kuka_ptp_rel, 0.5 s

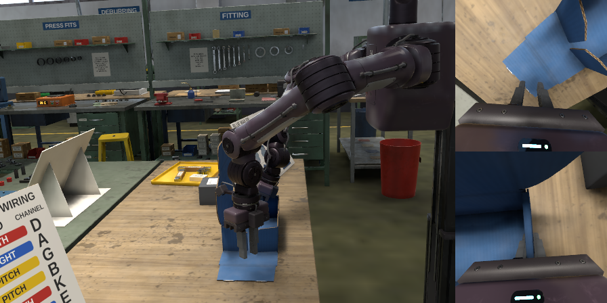R joints 75 34 -116 97 -42 -37 144, 486 -128 21, 40 0 -92, 1 -100 0, 9. L joints 87 48 -118 94 -60 -4 93, 466 263 67, 0 0 -100, -67 -74 0, 25. Torso joints 895. Base. Camera 349 1326 575, 14 -96 -23, -99 -14 -5

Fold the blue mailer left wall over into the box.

R: PTP_REL {A1 -0.39, A2 -0.29, A3 -0.29, A4 -0.67, A5 0.75, A6 0.07, A7 -0.42}
R: GRIP(1.7)
L: PTP_REL {A1 -7.70, A2 3.43, A3 2.68, A4 -7.10, A5 4.04, A6 -1.15, A7 19.44}
L: GRIP(0.3)
SET_torso({t1 4.1})
